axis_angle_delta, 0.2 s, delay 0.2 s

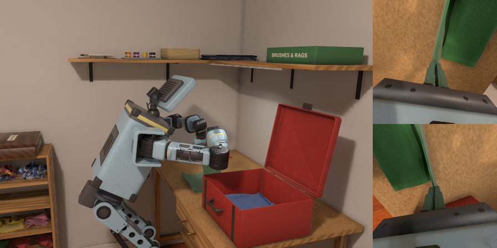R 483 -118 141, 17 -1 -99, 99 -1 17, 3. L 479 122 136, 17 -1 -99, -99 1 -17, 4. Base. Camera -195 -1768 767, 27 94 -21, 96 -28 2

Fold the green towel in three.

right position: 0.0 0.0 -0.2; rotation: -0.82 0.54 -0.21 0.1; gripper: 0.5
left position: 0.0 0.1 -0.2; rotation: 0.80 0.49 0.35 0.1; gripper: 0.5
base: 0.0 0.0 0.0
